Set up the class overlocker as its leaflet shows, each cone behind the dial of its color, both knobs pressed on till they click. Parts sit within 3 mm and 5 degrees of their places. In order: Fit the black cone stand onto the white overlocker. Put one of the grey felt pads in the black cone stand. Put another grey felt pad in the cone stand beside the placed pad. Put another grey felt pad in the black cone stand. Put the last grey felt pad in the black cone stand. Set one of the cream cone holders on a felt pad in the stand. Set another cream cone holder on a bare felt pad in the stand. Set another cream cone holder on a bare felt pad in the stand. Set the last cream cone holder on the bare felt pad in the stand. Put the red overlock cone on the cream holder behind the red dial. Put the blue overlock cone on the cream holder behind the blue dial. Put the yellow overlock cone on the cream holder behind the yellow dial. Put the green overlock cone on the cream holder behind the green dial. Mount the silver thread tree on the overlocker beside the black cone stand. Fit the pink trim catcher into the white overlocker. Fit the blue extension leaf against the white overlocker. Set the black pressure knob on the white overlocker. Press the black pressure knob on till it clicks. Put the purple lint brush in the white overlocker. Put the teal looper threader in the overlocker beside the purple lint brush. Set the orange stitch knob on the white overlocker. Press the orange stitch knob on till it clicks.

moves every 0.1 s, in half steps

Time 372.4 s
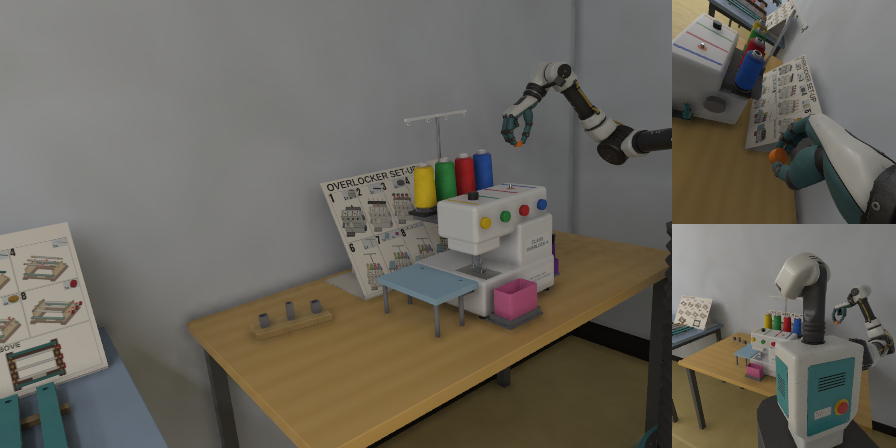C514 R641551654499600497402498483017t516532623i524565625m507564625r490543556l478542551e716562645

R501496499
B500500501
B497502508
B492505521
B486509536
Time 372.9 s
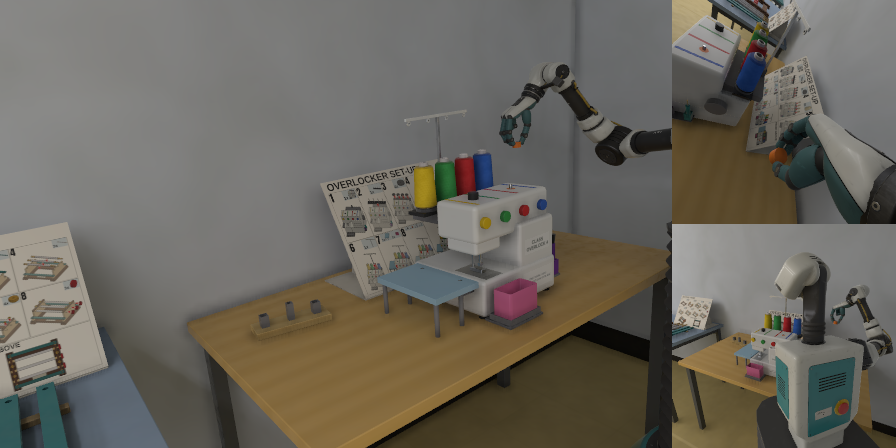C514 R638552651499600497402498480017t516532623i524565625m507564625r490543556l478542551e714562643

B480512550
B476515561
B473516569
B471517576
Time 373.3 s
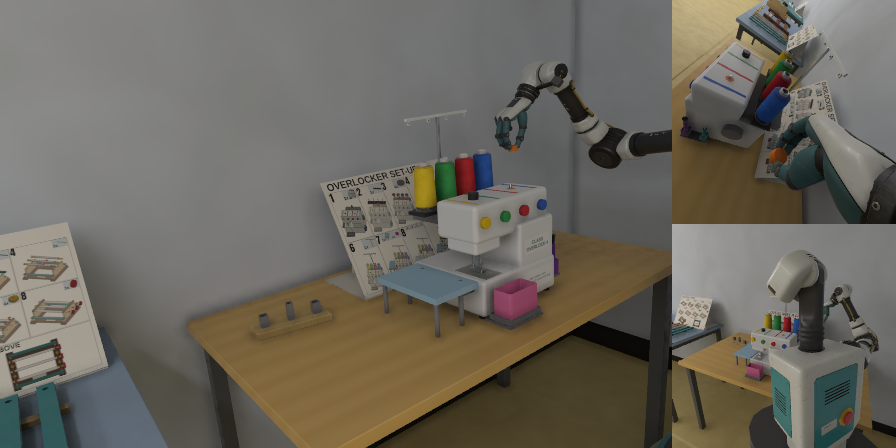C514 R626551625499600497407498464017t516532623i524565625m507564625r490543556l478542551e702561631

B470517577
B471517575
B473516569
B476514561
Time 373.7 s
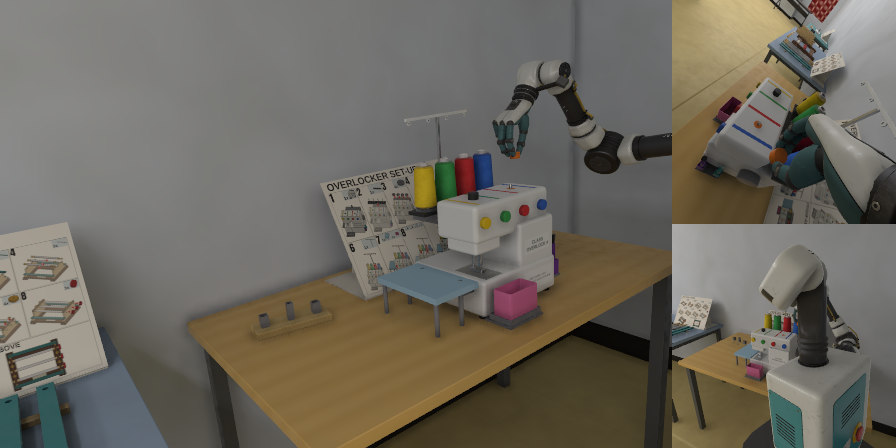C514 R617551591500600497416498445017t516532623i524565625m507564625r490543556l478542551e689562613

B480512550
B486509536
B493505520
hold
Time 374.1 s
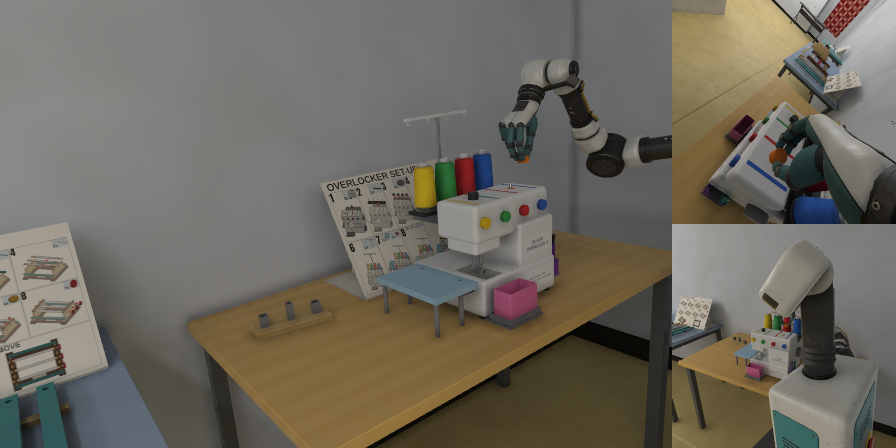C514 R615551572500600497423498436017t516532623i524565625m507564625r490543556l478542551e684562602

hold
hold
hold
hold
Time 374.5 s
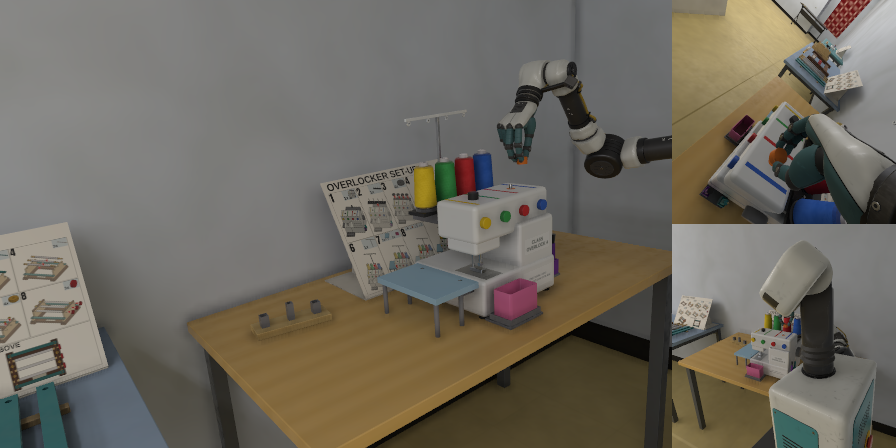C514 R614551573500600497423498436017t516532623i524565625m507564625r490543556l478542551e684562602

R493506499501504501500
R479522499503510500500
R466540501503514500500
R463544501504516501500
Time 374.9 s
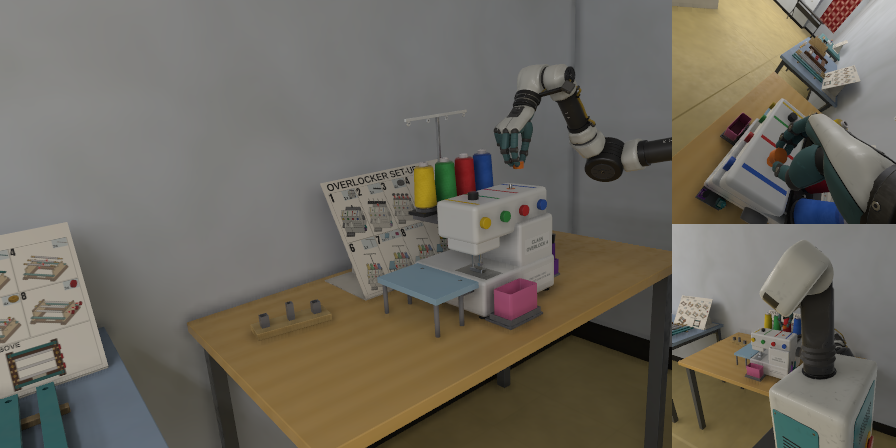C514 R611556573500600498420499440017t516532623i524565625m507564625r490543556l478542551e683565599

R476534502504512501500
R493520499
R503508497
R504500498
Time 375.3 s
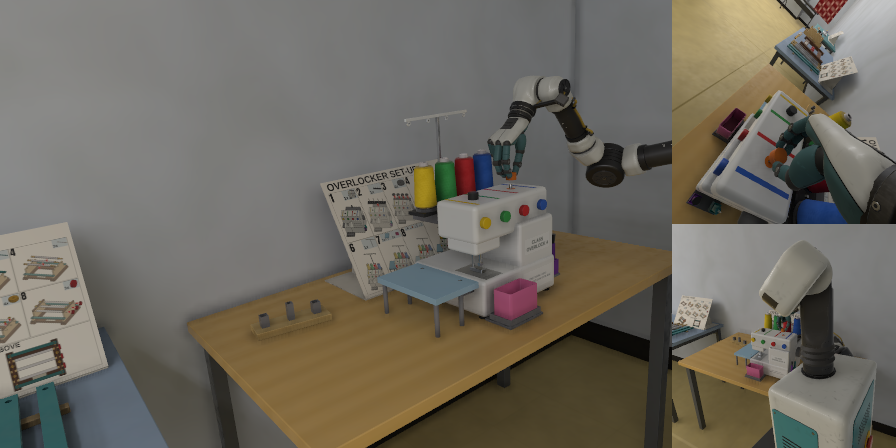C514 R607561573500600500417500445017t516532623i524565625m507564625r490543556l478542551e683568599

hold
hold
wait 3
R503498500
R501502501500500503500
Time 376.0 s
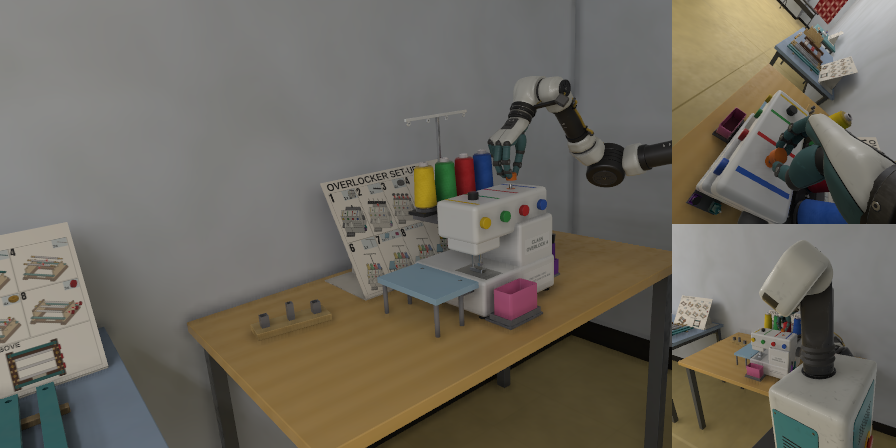C514 R607561573500600500417500445017t516532623i524565625m507564625r490543556l478542551e683568599

R501506501502500504500
R503508500
R503508500
R503508500
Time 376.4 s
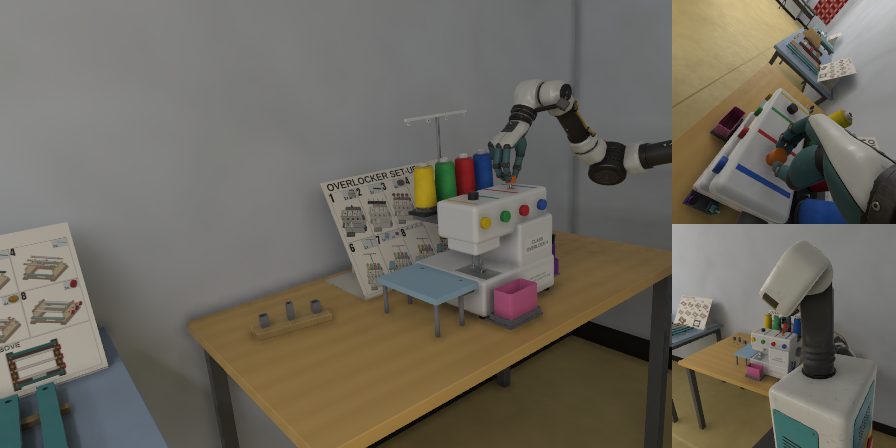C514 R607564574498600501417499445017t516532623i524565625m507564625r490543556l478542551e686567602

R501508499
R503508497
R504510498
R504508498
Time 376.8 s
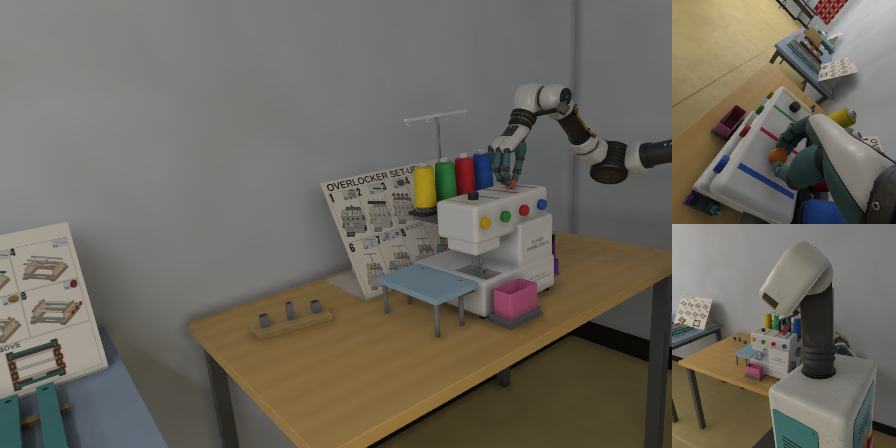C514 R607566574498600501417499445017t516532623i524565625m507564625r490543556l478542551e688567604

R503508500
R501508499t504525490i497485495
R501510499
R501514499
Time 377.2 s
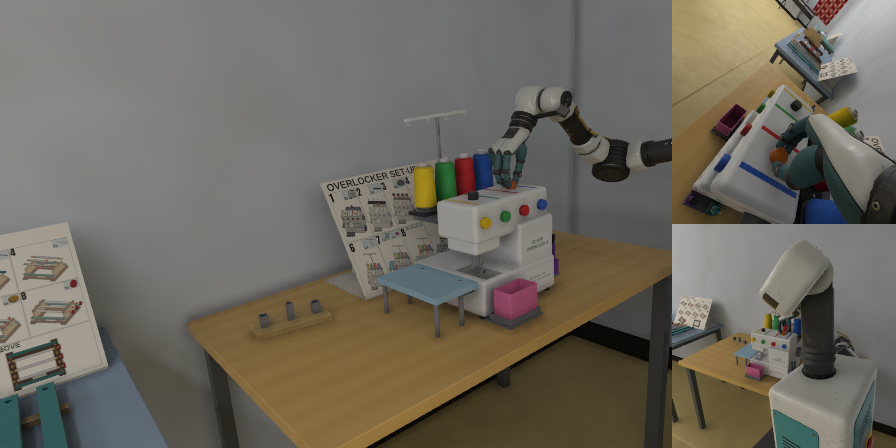C514 R607567574497600501417498445017t516533623i524565625m507564625r490543556l478542551e690566605

R501518499
R501520499
R500496500500500500500t502526489i499487496
R501496499
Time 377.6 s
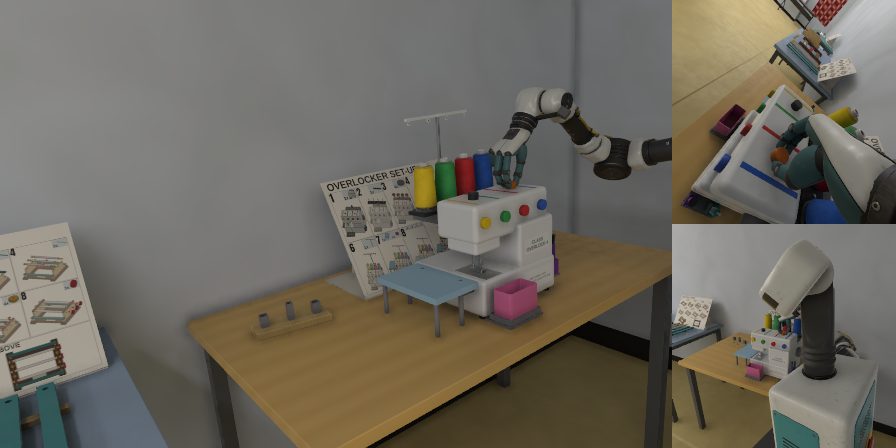C514 R607568574497600501417497445017t517533623i523565625m506564624r490543556l478542551e691566606

hold
hold
hold
hold
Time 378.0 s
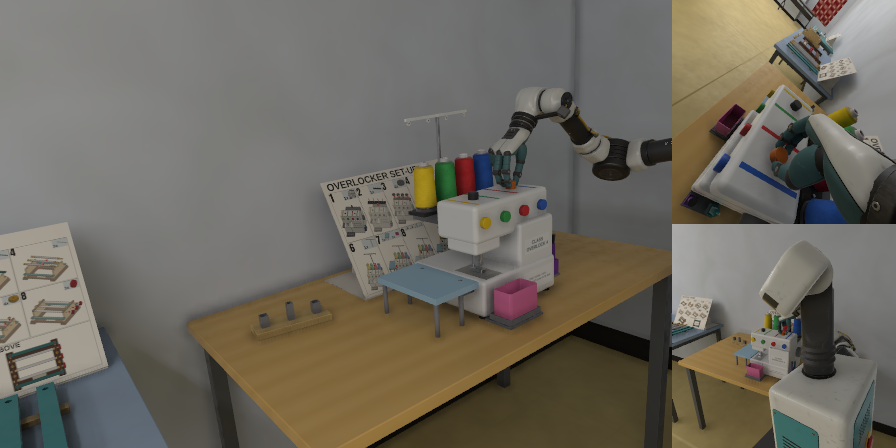C514 R607568574497600501417497445017t517533623i525565625m506564624r490543556l478542551e691566606

R501494499500500497500
R501492499
R503490497
R503488497
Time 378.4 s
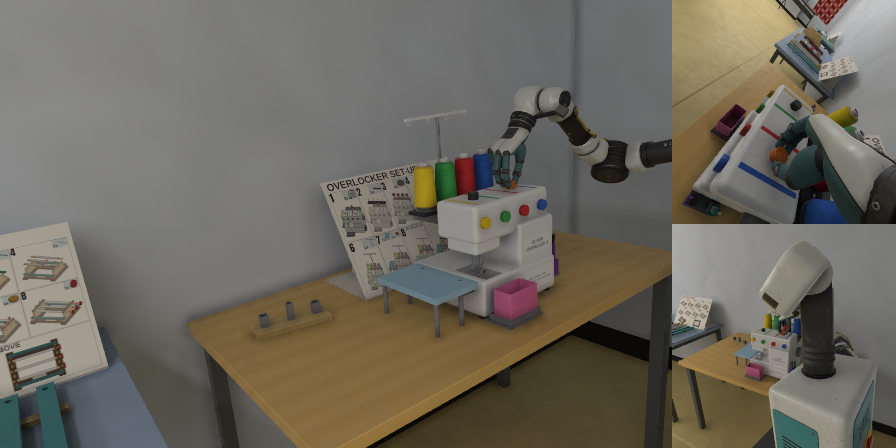C514 R607567574498600500417499445017t517533623i525565625m506564625r490543556l478542551e689567604

hold
hold
R504496498
hold
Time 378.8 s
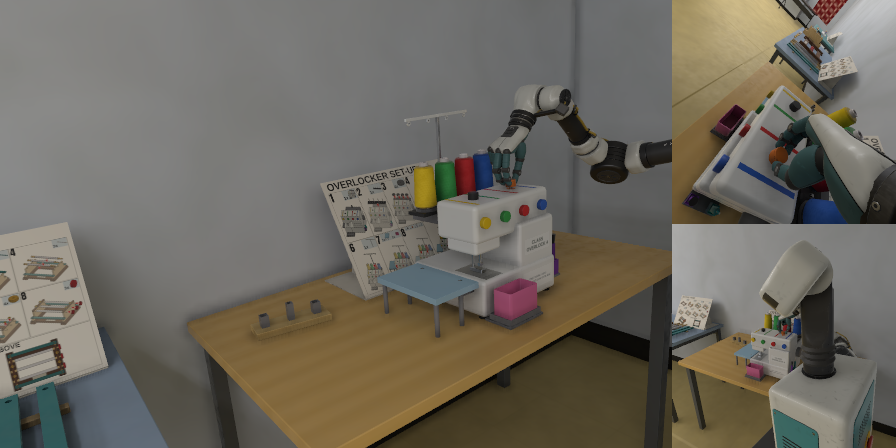C514 R607566574498600500417499445017t517533623i525565625m506564625r490543556l478542551e688567604

hold
hold
R503498497t503526489i497486495m499487494
R503502497
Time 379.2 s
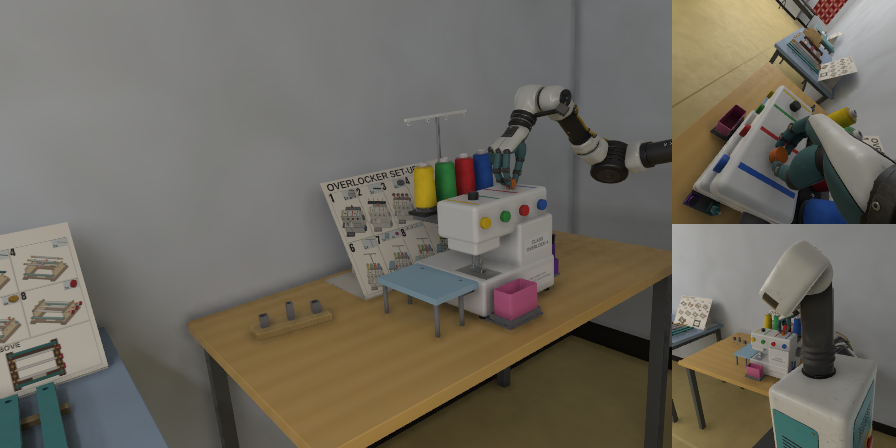C514 R607566574498600500417499445017t517533623i525565625m506564625r490543556l478542551e689567604

R503506497
R503508497
R503508497
R503508497
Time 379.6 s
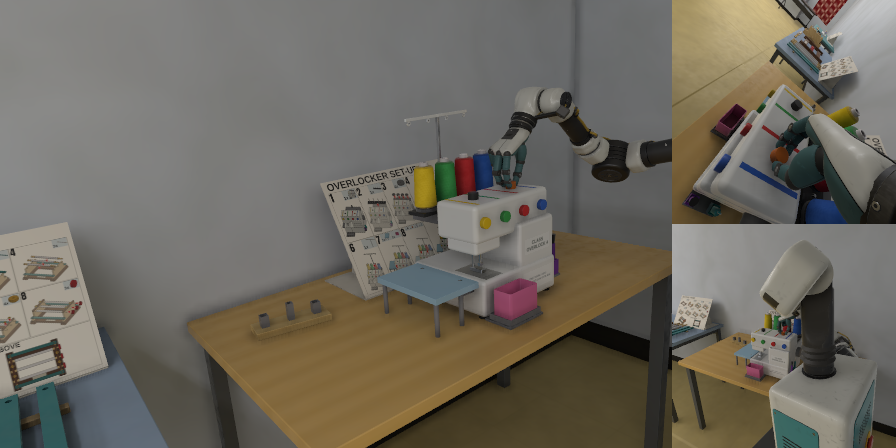C514 R607568574497600501417498445016t517533623i524565625m505563624r490543556l478542551e690566605

R501512499
R501516499
R501520499
R501524499
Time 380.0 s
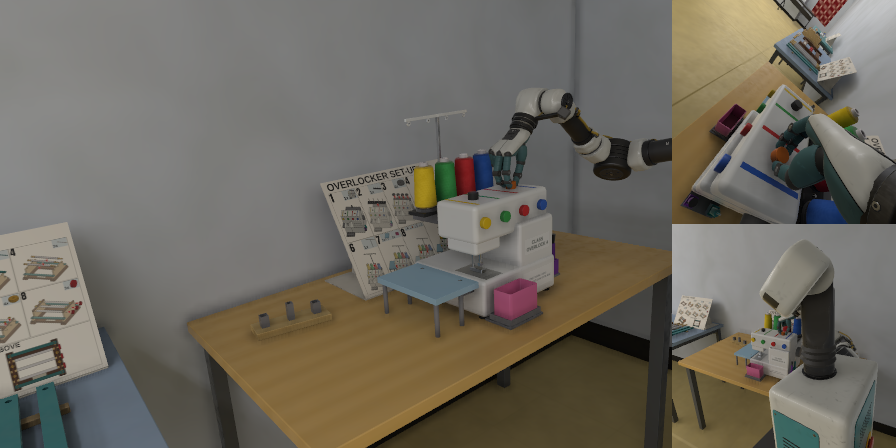C514 R607568574496600500417497445016t517533623i524564624m505563624r490543556l478542551e691566606

R501526499t502526489i498488496
R501528499
R500532497
R499498499500500500500
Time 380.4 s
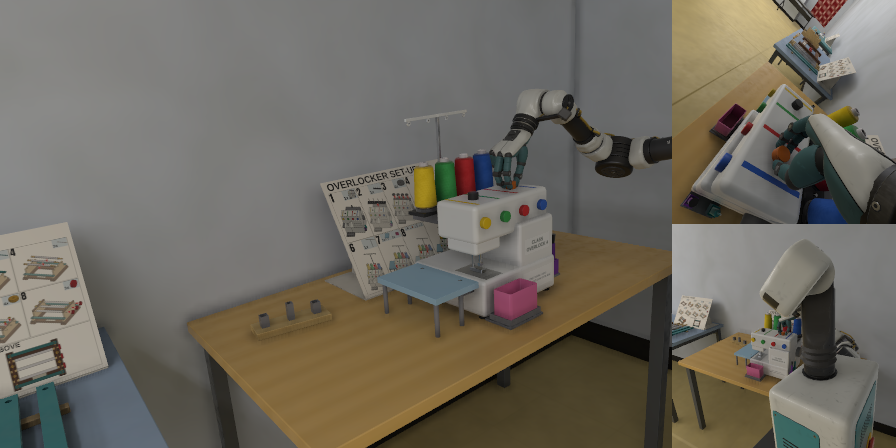C514 R607569574496600500417497445015t517535622i525566624m505565624r490543556l478542551e693564607

R497498497500498497500
hold
Rm500488496
hold
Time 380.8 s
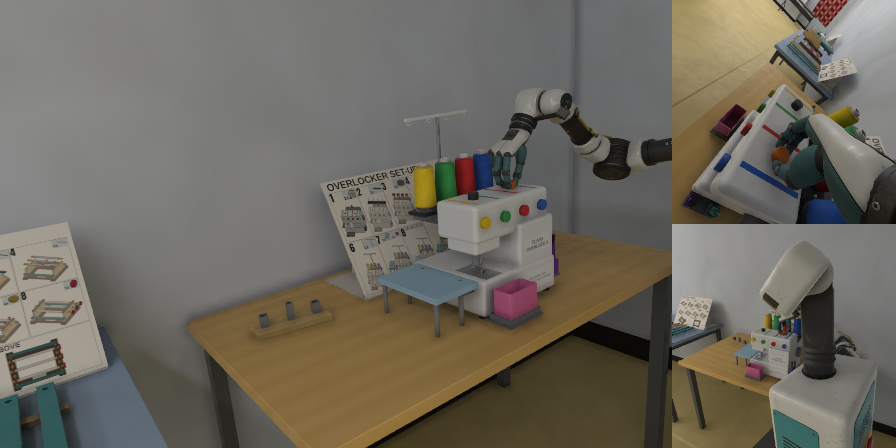C514 R607568574497600500417497444015t517534623i525565624m505564624r490543556l478542551e691565606

hold
R501498499500500497500
R501496499
R501494499
